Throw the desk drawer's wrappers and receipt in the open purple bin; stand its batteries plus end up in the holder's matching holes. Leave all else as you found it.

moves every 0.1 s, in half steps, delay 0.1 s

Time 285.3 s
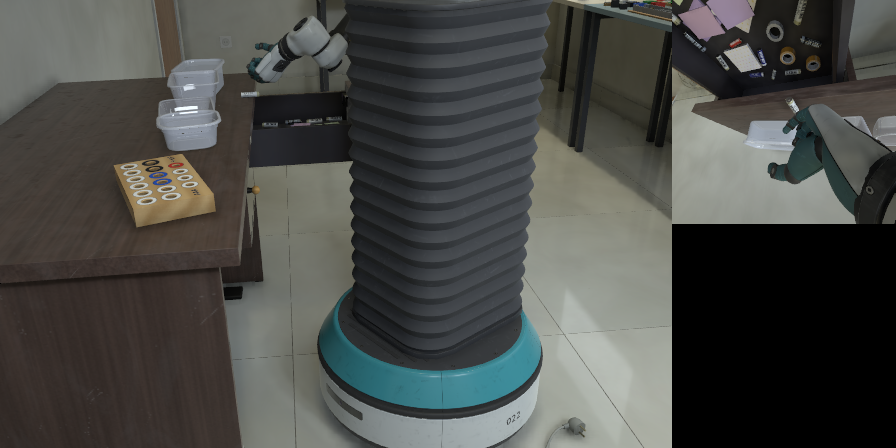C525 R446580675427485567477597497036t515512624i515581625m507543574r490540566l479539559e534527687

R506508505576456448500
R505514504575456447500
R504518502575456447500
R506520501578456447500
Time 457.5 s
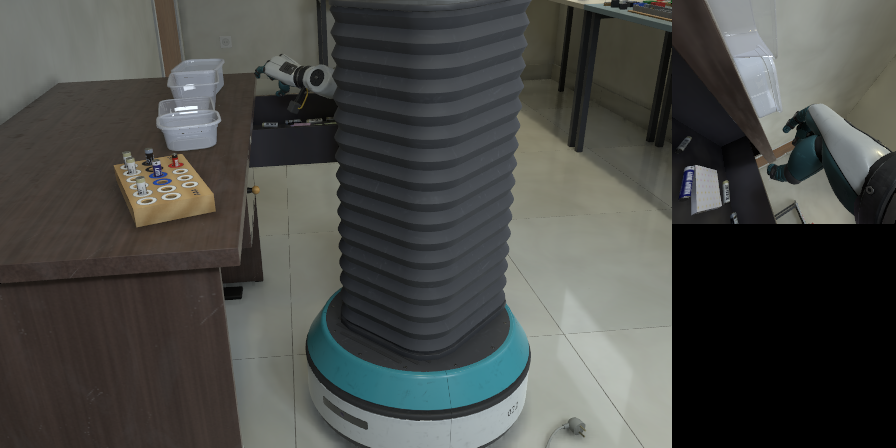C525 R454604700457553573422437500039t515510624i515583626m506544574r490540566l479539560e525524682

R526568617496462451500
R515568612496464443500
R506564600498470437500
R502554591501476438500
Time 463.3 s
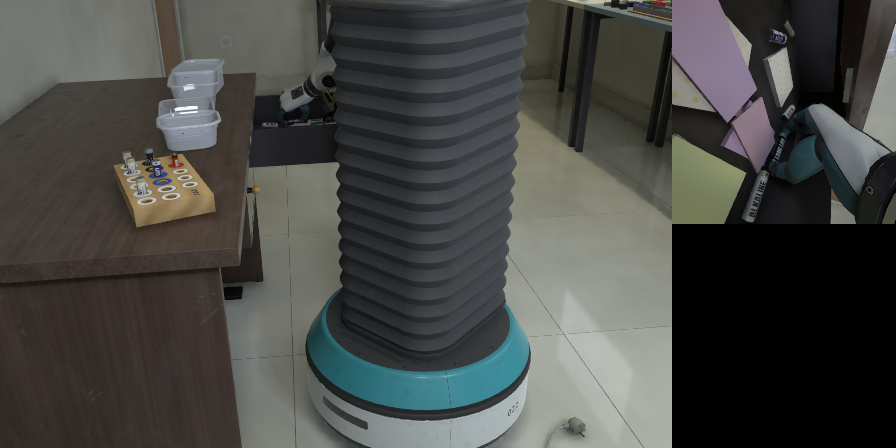C525 R462638734487577563402500479030t515515624i515575625m507544566r490540558l479540553e507528681

R500488496m500500497l500501498
R500478496
R499460492503500503500t501513498m500501498r500501499l500501499
R494442483504500505500
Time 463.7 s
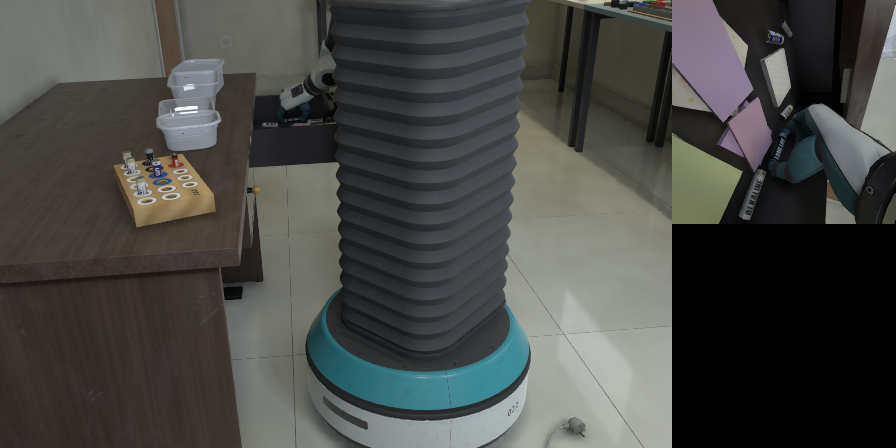C525 R462634733486576563402500479030t515515624i515575625m507545563r490541557l478542551e508524684

R491432469512502508500
R485434463521504508500r499502499
R485440461533506505500
R487446475541508495500
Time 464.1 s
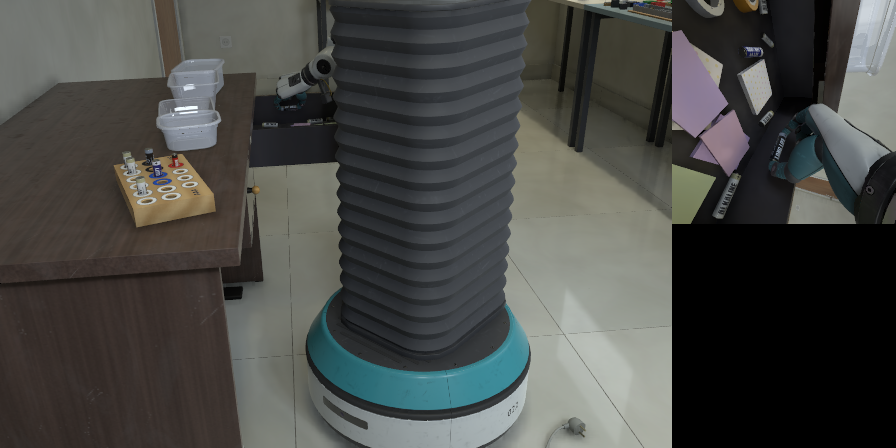C525 R459621727486565574402499482030t515515624i515575625m507545562r490543556l478542551e513514689

R490450487549510482500
R495452498552510470500
R500454504553510457500
R507456510552508444500
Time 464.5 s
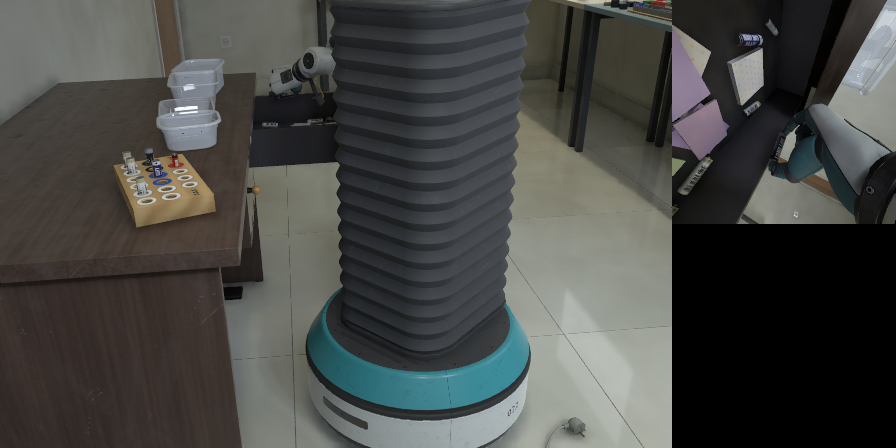C525 R459612728503538592404526493030t515515624i515575625m507545562r490543556l478542551e513512690

R510460513548508432500
R513464514542506422500
R513466514532504415500
R514470516523502411500
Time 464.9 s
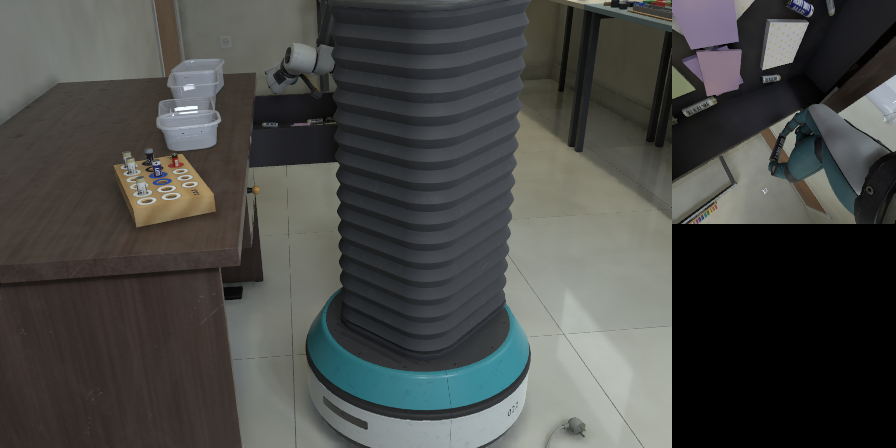C525 R462605731517510598425565506030t515515624i515575625m507545562r490543556l478542551e506511691

R513472514516500409500
R508474512506500407500
R504476509499500406500
R496476506490500406500
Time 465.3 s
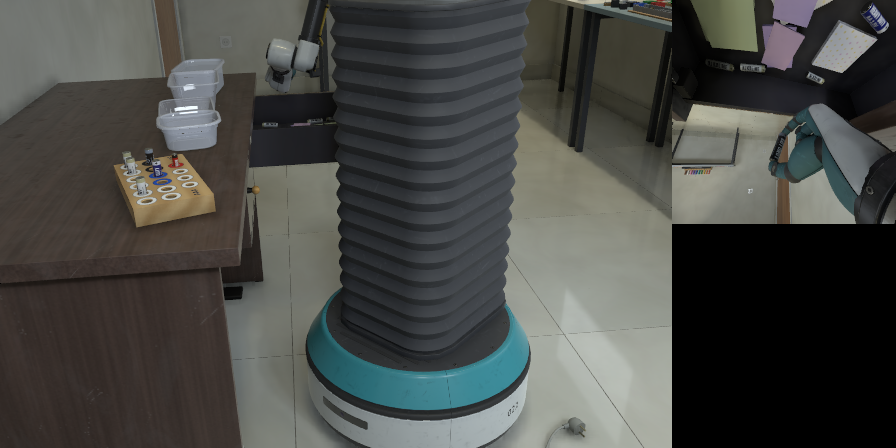C525 R464600735517492598484598511030t515515624i515575625m507545562r489543556l478542551e496509691

R493474503482500407500
R487472499472500409500
R483474497467500412500
R476472491458498416500
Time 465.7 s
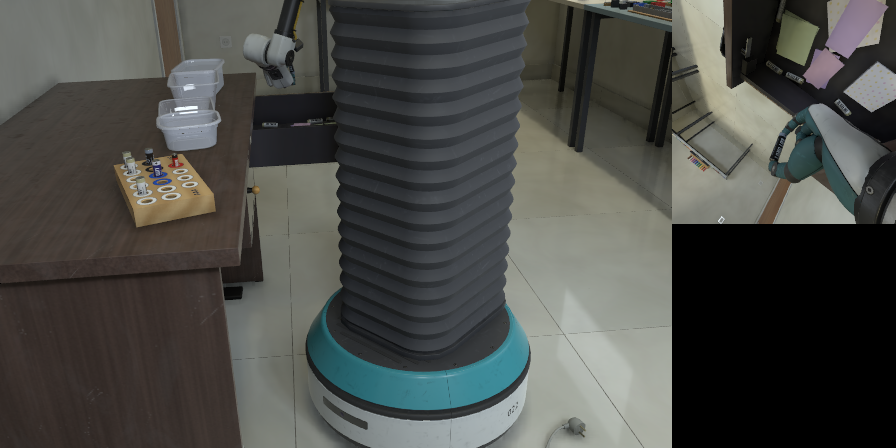C525 R461596735513501599543590494030t515515624i515575625m507545562r489543556l478542551e483505689

R472470486451500421500
R468468482441498428500
R463470475436500437500
R455470468430498446500
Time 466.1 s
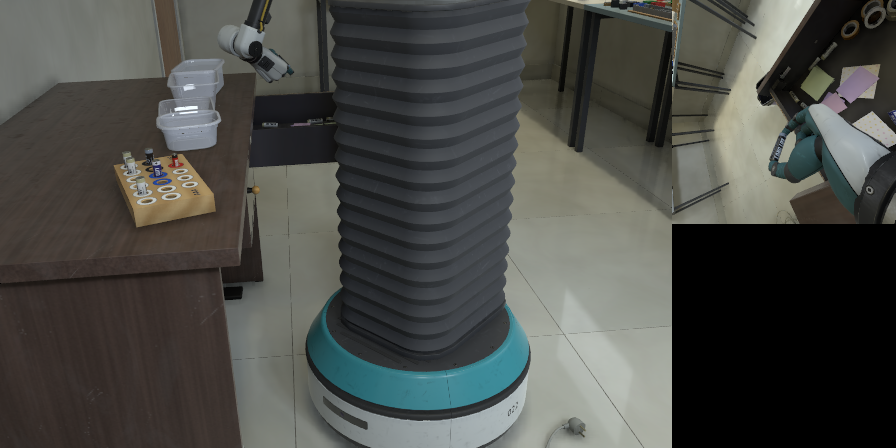C525 R456593732518527595576557469030t515515624i515575625m507545562r489543556l478542551e469500685

R448470462423498456500
R443472456418496469500
R438478449415496481500
R435488444414494495500
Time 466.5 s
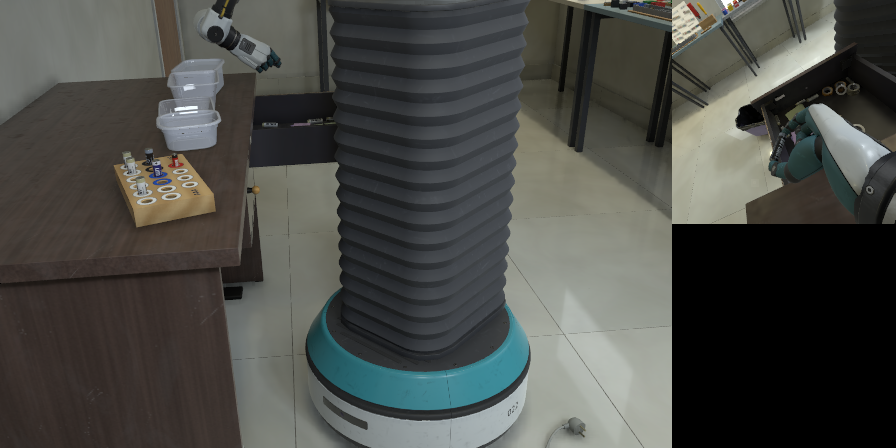C525 R444590721526572565586512451030t515515624i515575625m507545562r489543556l478542551e459496679

R438498445419494506500
R453512460443496510500
R479524477468498508500
R496528491
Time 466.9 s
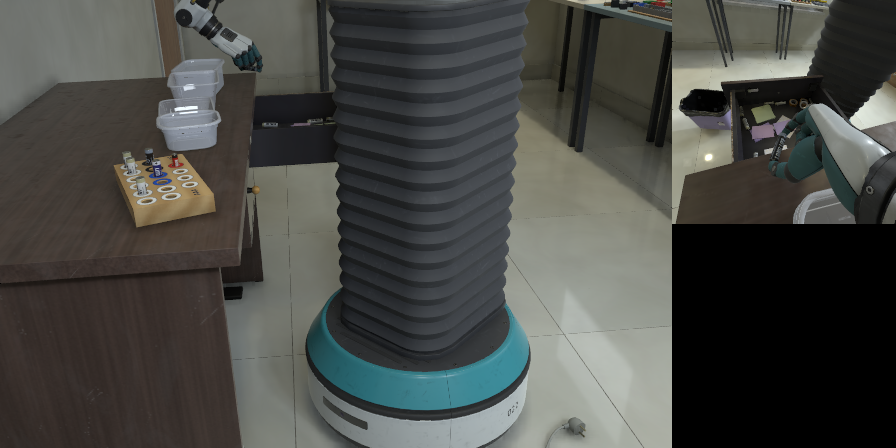C525 R435594714521590538587500451030t515515624i515575625m507545562r489543556l478542551e458503677

R502522495
R502518495
R505514496
R505512496
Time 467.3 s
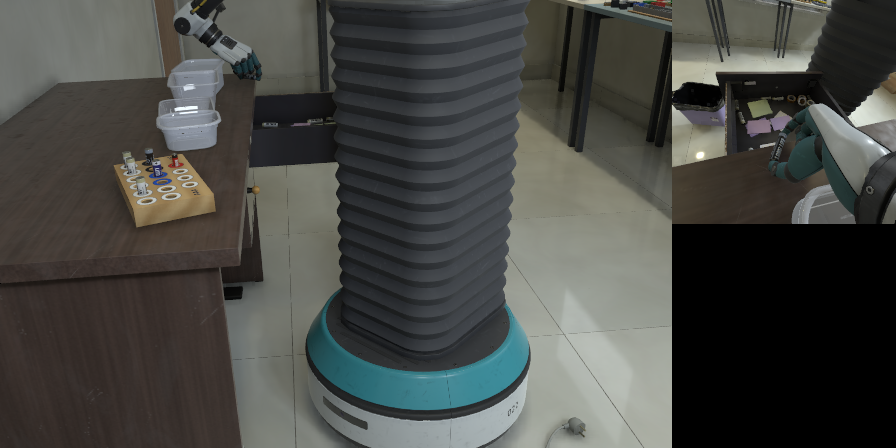C525 R435599714521591536587499451030t515515624i515575625m507545562r489543556l478542551e459513673

R505506496
R504502494
hold
hold
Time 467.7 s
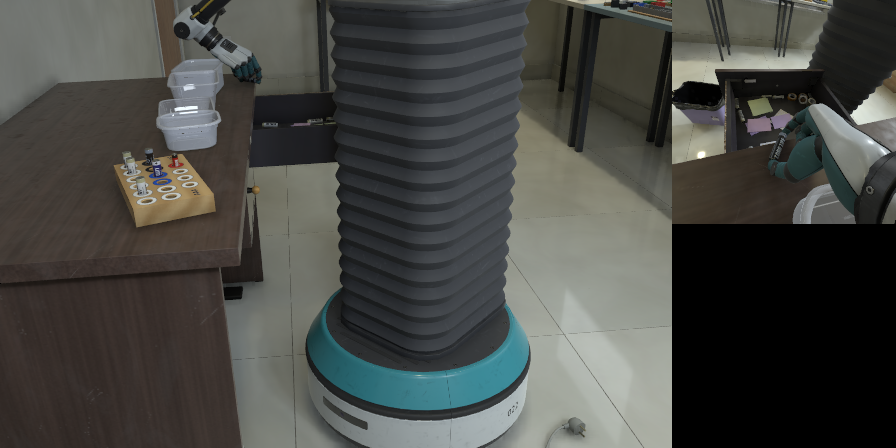C525 R435600714521590537587500451030t517516624i515576625m507545562r489543556l478542551e459516671

hold
Rt499506499i501493499
R507496497t500501500i500499500
R507494497t500498500i500501500
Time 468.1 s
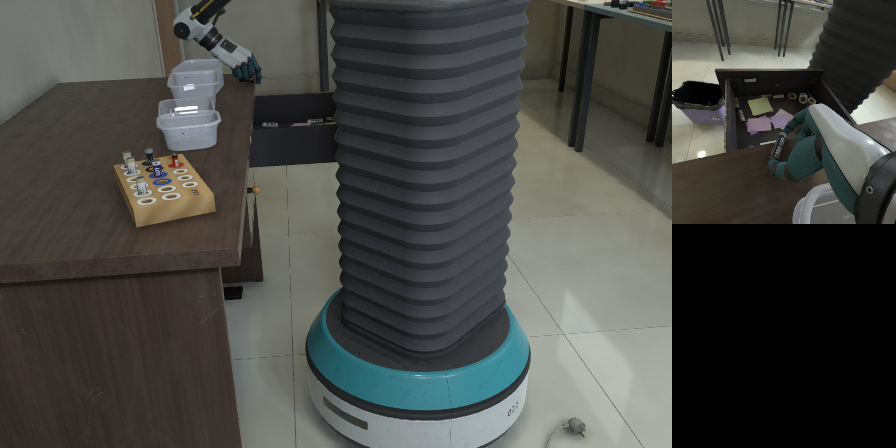C525 R435600714521590537587500451031t517516624i515578625m507545562r489543556l478542551e459515671

R507492497t500495500i500503500
R505488496
R505482496i500502500
R503472497t499499500i500502500m500499503r500499502l500499501
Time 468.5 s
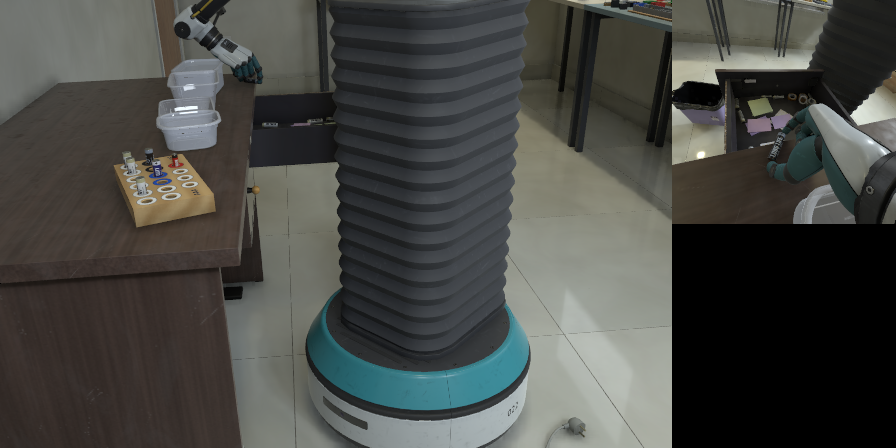C525 R435599714521591537587500451036t517511624i515580625m507545563r490543556l478542551e459513673

R505464496m500498507r501497503l500500503
R505462496t498501501m500499508r500499505l500499503
R507462497502498499500m500500506r500499503l501498506
R516460506507490492500m500500505r500501505
